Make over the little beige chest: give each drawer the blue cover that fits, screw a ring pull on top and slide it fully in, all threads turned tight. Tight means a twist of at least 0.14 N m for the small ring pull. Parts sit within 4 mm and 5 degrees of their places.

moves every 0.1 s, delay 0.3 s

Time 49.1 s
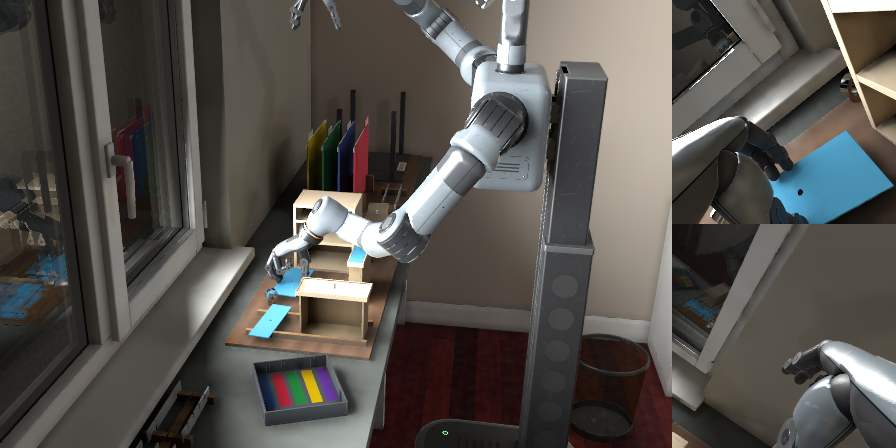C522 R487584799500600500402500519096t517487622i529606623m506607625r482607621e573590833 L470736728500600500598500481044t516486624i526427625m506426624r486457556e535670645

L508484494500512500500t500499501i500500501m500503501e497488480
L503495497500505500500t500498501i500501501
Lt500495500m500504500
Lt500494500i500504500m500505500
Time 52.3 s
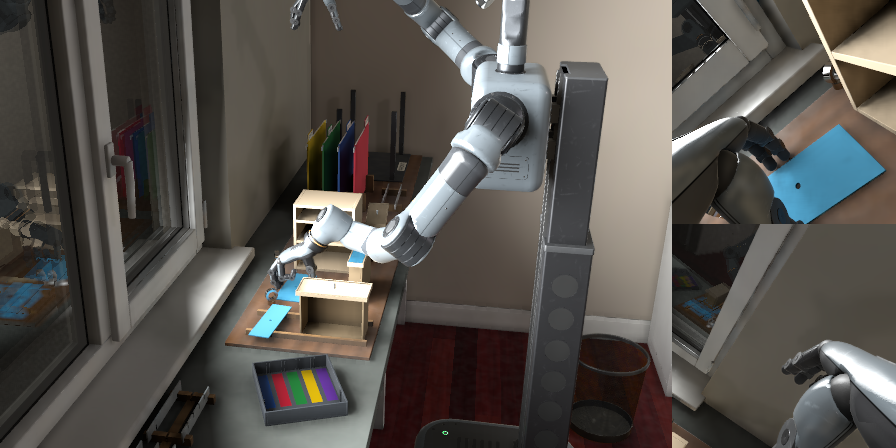C522 R487584799500600500402500519096t517487622i529606623m506607625r482607621e573590833 L473741727500600500597500474071t517497624i528410625m506410624r487460566e537671642

Lt500496500i500505500m500505500
hold
Lt500496500i500505500m500505500
Lt500496500i500505500m500505500
Lt500496500i500505500m500505500
Lt500496500i500501500m500505500
Lt500499500m500501500
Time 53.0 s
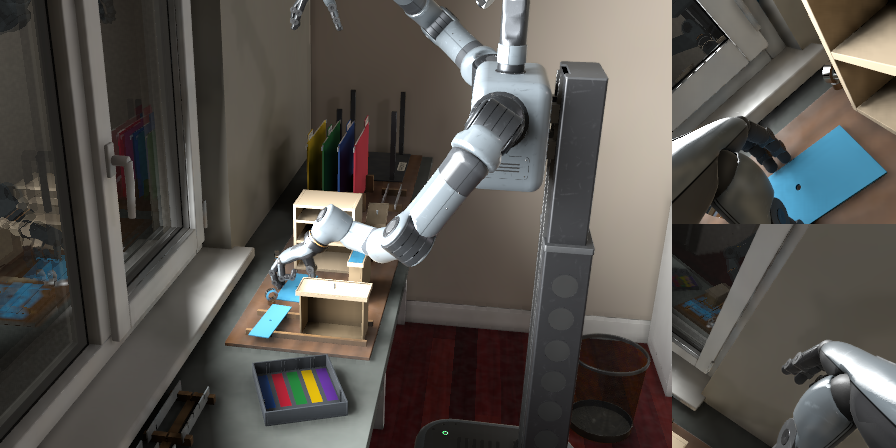C522 R487584799500600500402500519096t517487622i529606623m506607625r482607621e573590833 L473741727500600500597500474065t517495624i527415625m506414624r487460566e537671642

Lt500495500i500502500m500502500r500500499
Lt500492500i500505500m500504500r500500497
Li500504500m500503500
Lt501491500i500505500m500505499r500500497
Lt501491499i500505499m500506499r500500497
Lt501491499i500506499m500506499
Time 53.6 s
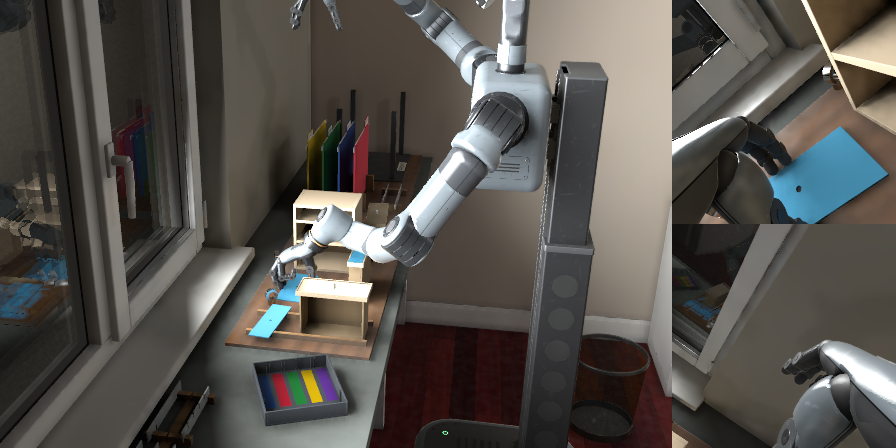C522 R487584799500600500402500519096t517487622i529606623m506607625r482607621e573590833 L473741728500600500597500474056t516491624i527420625m506418625r487460564e537671642

Lt501491499m500507499r500500497
Lt501489500i500505500
L501499499i500506500m500508499r500499498
L501494499t501488499r500499498
L500485499e495494494
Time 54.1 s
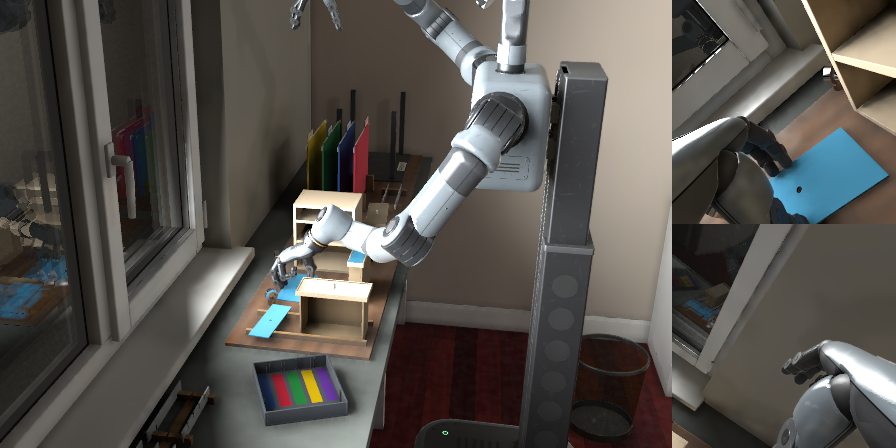C522 R487584799500600500402500519096t517487622i529606623m506607625r482607621e573590833 L473740728500600500597500474051t517488623i526422624m506420624r487460561e537671642

L500477500500501500500
L503474498500505500500r500499499
L507474495500509500500
L510474487500517500500
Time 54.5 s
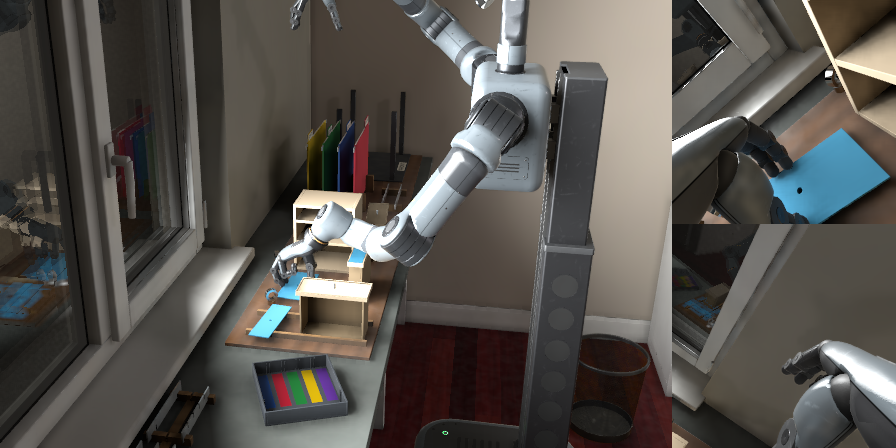C522 R487584799500600500402500519096t517487622i529606623m506607625r482607621e573590833 L473736727500600500597500474050t517488624i526423625m506420625r487459558e535669640

L511473479500523500500
L511472473500525500500e497463456
L511472469500526500500
L510472466500526500500
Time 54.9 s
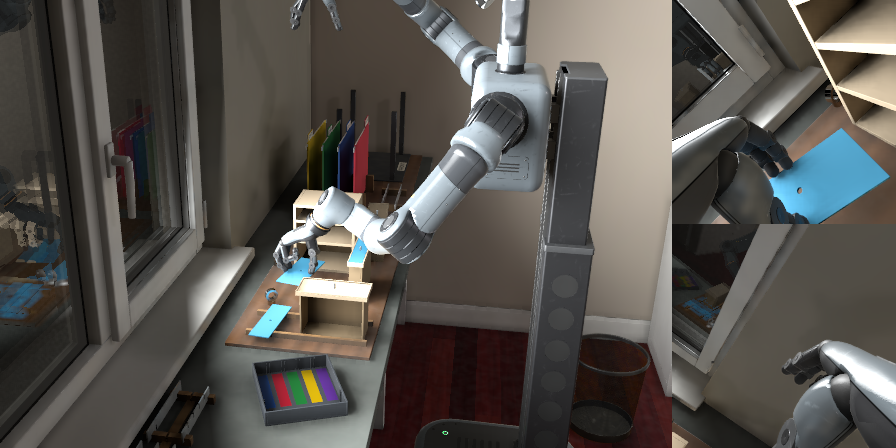C522 R487584799500600500402500519096t517487622i529606623m506607625r482607621e573590833 L477725723499600500590500456050t517488624i526423625m506420625r487458557e534662628

L509472464500526499500
L508474463500526499500
L508477462500526499500
L509481462500526499500
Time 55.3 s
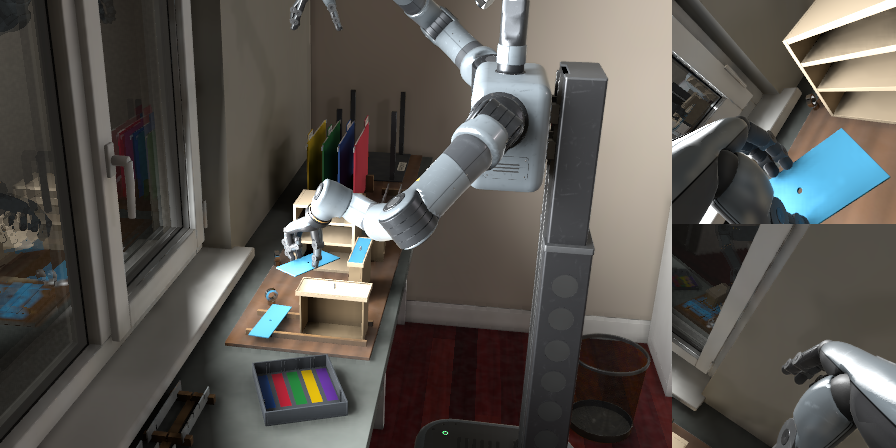C522 R487584799500600500402500519096t517487622i529606623m506607625r482607621e573590833 L481712710499600500566501425050t517488624i526423625m506420625r487458557e534641610

L509485462499527499500
L512492464499527499500
L515499466500528499500
L518508470501527499500
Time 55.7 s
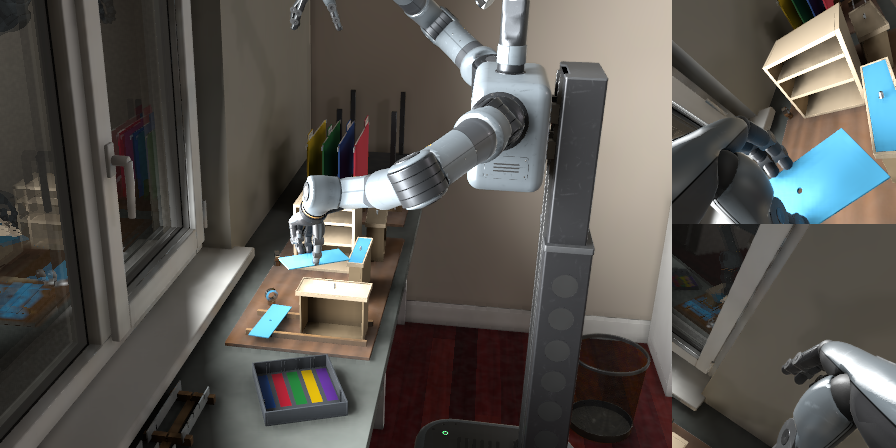C522 R487584799500600500402500519096t517487622i529606623m506607625r482607621e573590833 L485703693500600500532500405050t517488624i526423625m506420625r487458557e538618602

L520514475501524499500
L518512478500516500500
L514506481499508500500
L508502489
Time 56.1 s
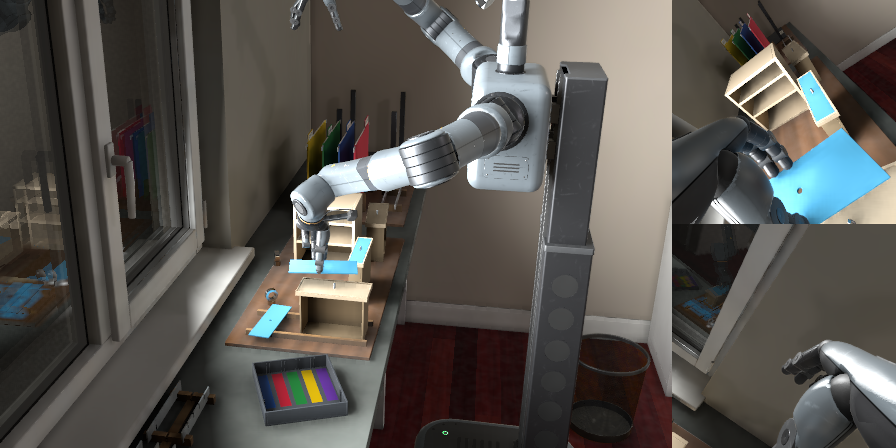C522 R487584799500600500402500519096t517487622i529606623m506607625r482607621e573590833 L492704680500600501492501400050t517488624i526423625m506420625r487458557e542615599

L503500497500501499500
L500500500
hold
hold
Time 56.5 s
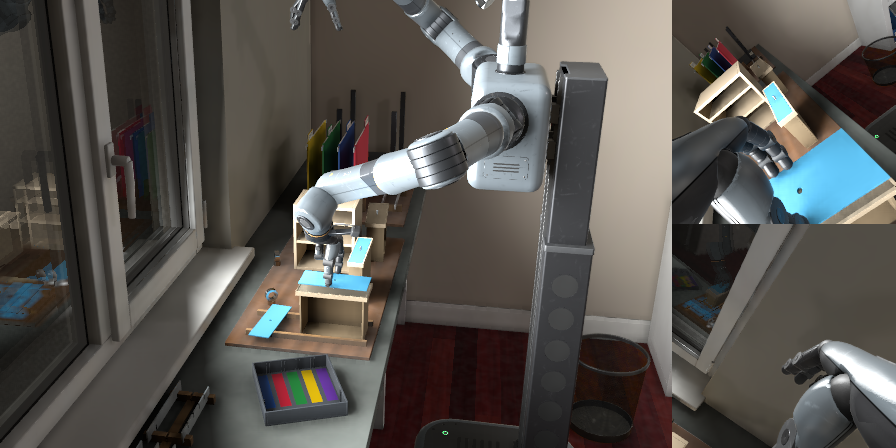C522 R487584799500600500402500519096t517487622i529606623m506607625r482607621e573590833 L497707673500600500481500402050t517488624i526423625m506420625r487458557e544614598

L499500500
L497500500499499500500
hold
L499500500
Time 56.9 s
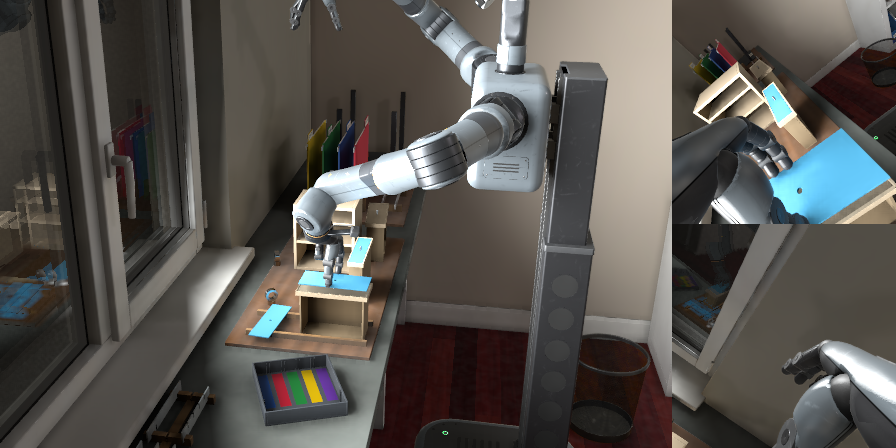C522 R487584799500600500402500519096t517487622i529606623m506607625r482607621e573590833 L497707673501600501481501402050t517488624i526423625m506420625r487458557e544614598

hold
hold
L501503500501501500500
L502506500
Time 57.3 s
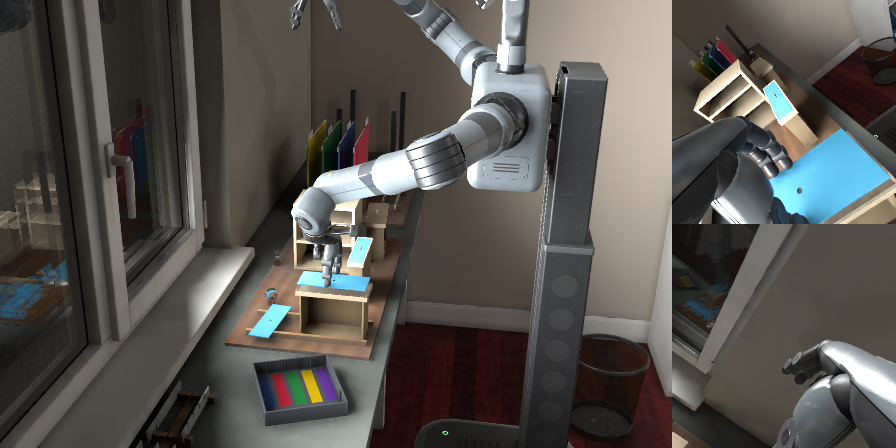C522 R487584799500600500402500519096t517487622i529606623m506607625r482607621e573590833 L496707673501600500482500402050t517488624i526423625m506420625r487458557e543614598

L501507500
L500506499
L500504499
L500501500
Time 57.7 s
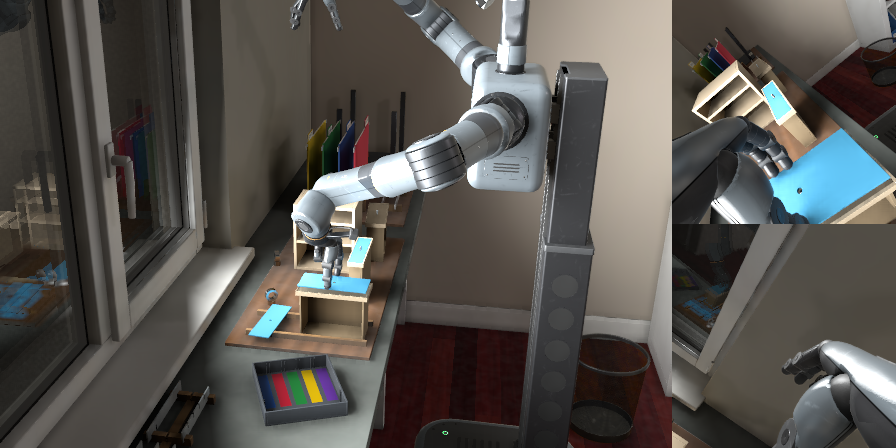C522 R487584799500600500402500519096t517487622i529606623m506607625r482607621e573590833 L496709673501600501481501402050t517488624i526423625m506420625r487458557e543615598

hold
hold
hold
L500500501
hold
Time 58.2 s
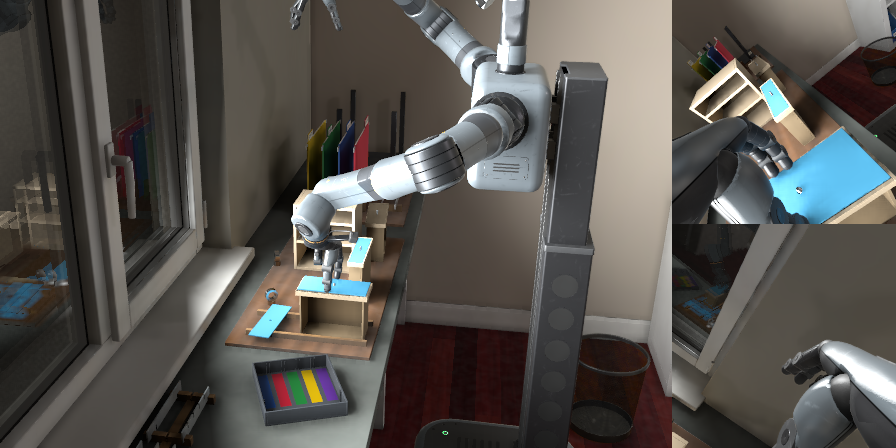C522 R487584799500600500402500519096t517487622i529606623m506607625r482607621e573590833 L496710673501600501481501402050t517488624i526423625m506420625r487458557e543616598

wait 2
Lt501489499i500504499m500506499
Lt501495499i500499499m500502499r500501503
Lt500501500i501494500m500497500r500502508
Lt500503500i501493500m500496500r500502508
Lm500496500r500500506
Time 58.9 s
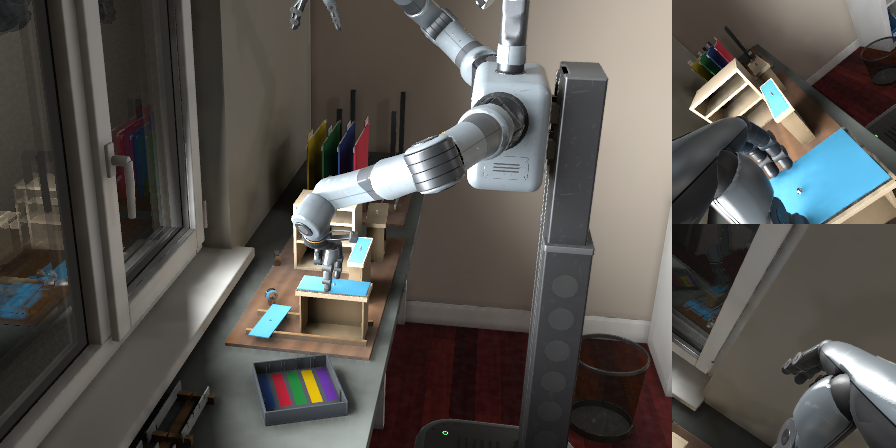C522 R487584799500600500402500519096t517487622i529606623m506607625r482607621e573590833 L496710673501600501481501402050t517488624i526423625m506420625r487458557e543616598

Lr500500503
hold
hold
hold
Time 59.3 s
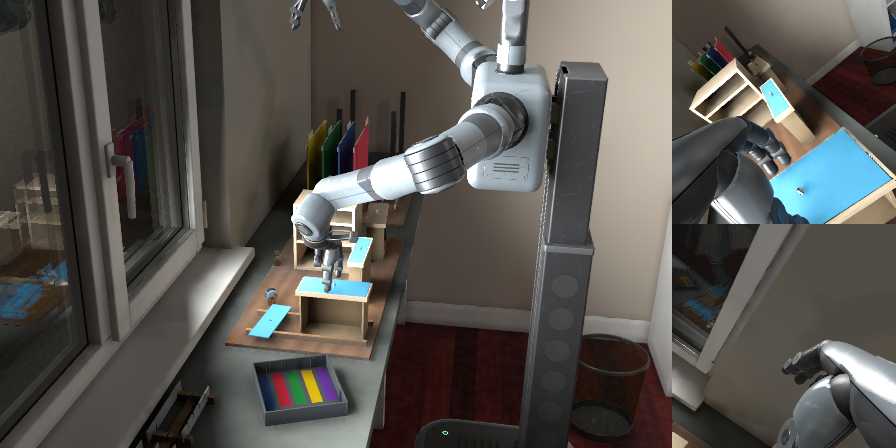C522 R487584799500600500402500519096t517487622i529606623m506607625r482607621e573590833 L496710673501600501481501402058t517491624i527416625m506416625r487460566e543616598

hold
L500498500t500505500i501495500m500495500
L500497500t500507500i501493500m500493500
L500497500
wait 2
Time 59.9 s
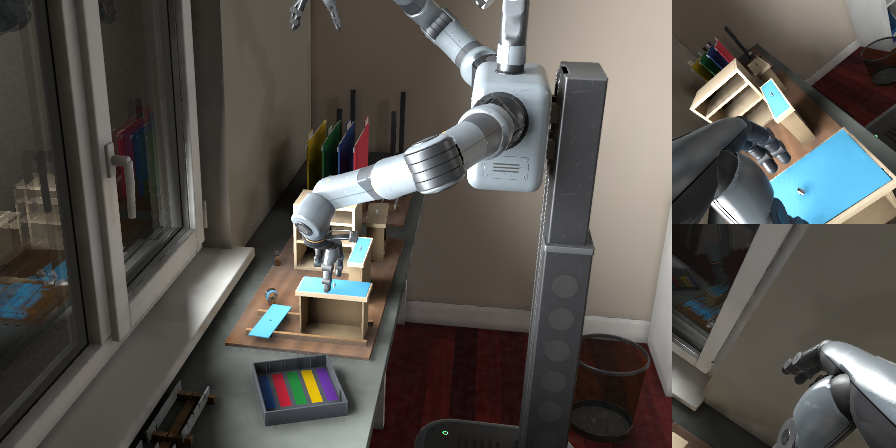C522 R487584799500600500402500519096t517487622i529606623m506607625r482607621e573590833 L496709673501600501481501402067t516495624i527412625m506411625r487460567e543616598

Li500499500
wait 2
L500502496
L500503493
L500503493
L499501494499500500500
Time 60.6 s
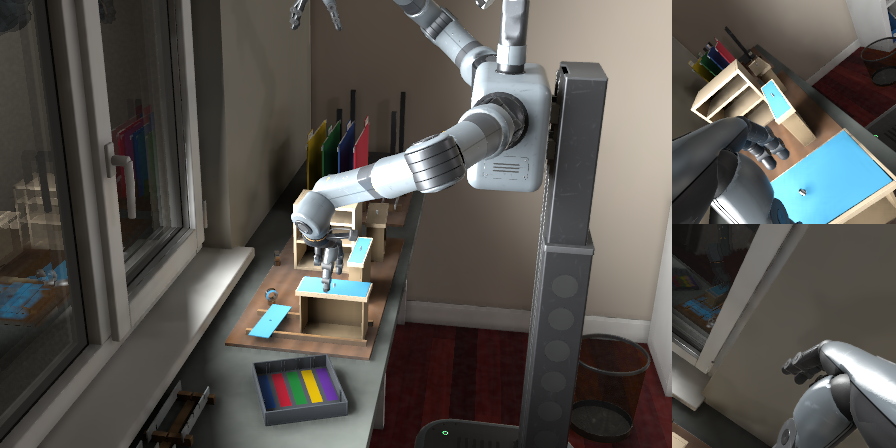C522 R487584799500600500402500519096t517487622i529606623m506607625r482607621e573590833 L496709673501600501481501402073t516498624i528408625m506409625r487460567e543615598

L499500495
L499500497
hold
hold
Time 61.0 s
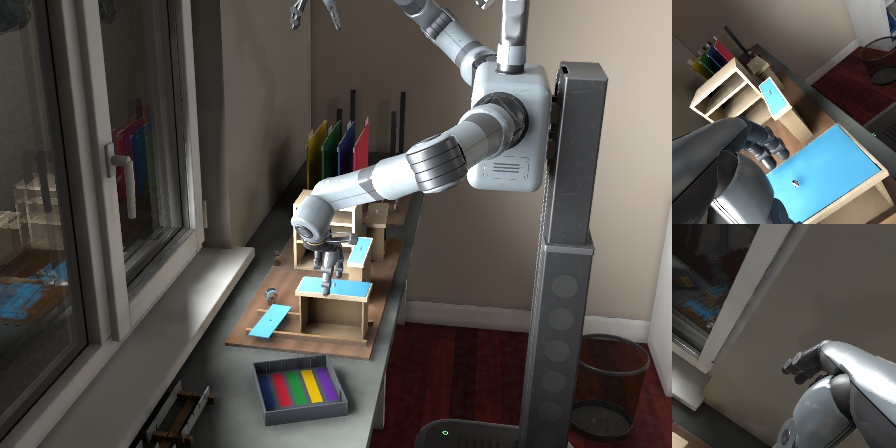C522 R487584799500600500402500519096t517487622i529606623m506607625r482607621e573590833 L496710670501600500481500402073t516498624i528408625m506409625r487460567e544615598

hold
L501499503
L501498505
L500498504500500501500
hold
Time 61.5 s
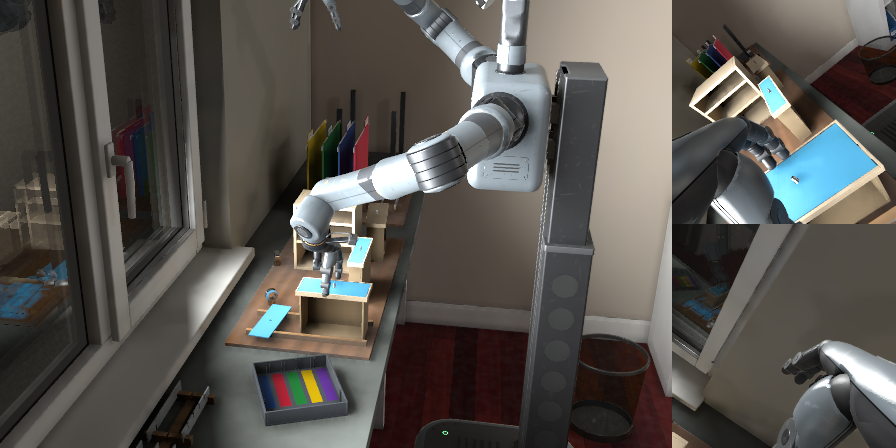C522 R487584799500600500402500519096t517487622i529606623m506607625r482607621e573590833 L496710670501600500481500402073t516498624i528408625m506409625r487460567e544615598

hold
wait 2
Rr501492501
Rr503463497
Rr505438472
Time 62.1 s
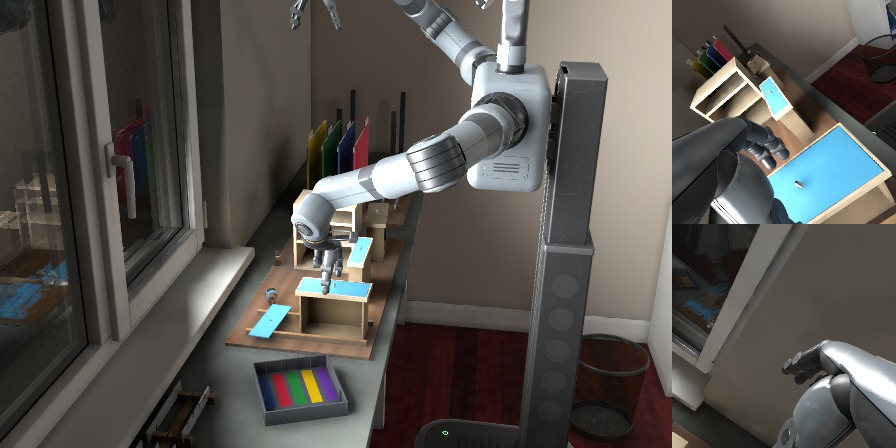C522 R487584799500600500402500519096t517487622i529606623m506607625r482607621e573590833 L496709671500600500481500402073t516498624i528408625m506409625r487460567e544615598

Rr504447451
Rr502473455
Rr500494476
hold
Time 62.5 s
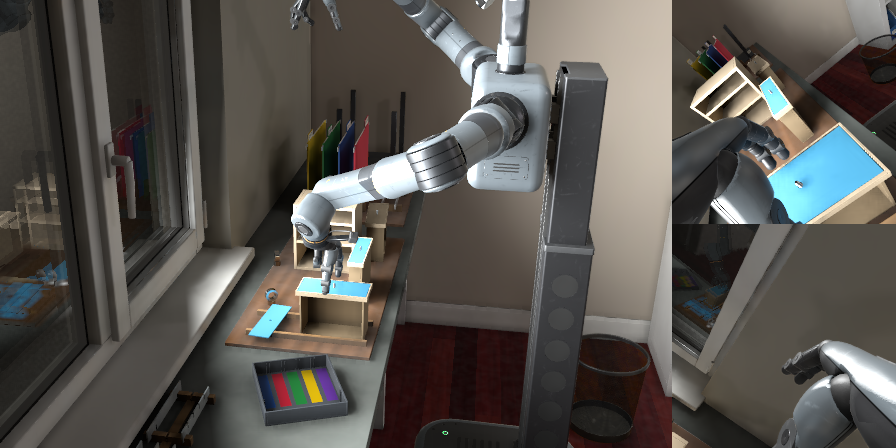C522 R487584799500600500402500519096t517487622i529606623m506607625r487545595e573590833 L496709671500600500481500402073t516498624i528408625m506409625r487460567e544615598

Rr500500495
R499505496t500505502i499495501m500494500r500501495 L501496500
R498515490500499500500t500511502i499489501m500489500 L501488500
R496526483500498500500t500511502i499489501m500488500r500500499 L499480499501501500500
